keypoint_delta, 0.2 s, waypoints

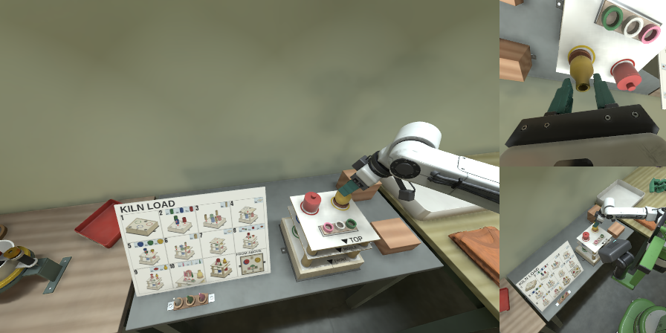R 313 441 393, -21 94 27, -79 0 -61, 39. Base. Camera 1486, 0 67 75, 100 0 0

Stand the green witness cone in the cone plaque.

R501493499498499501498499500 B500500500
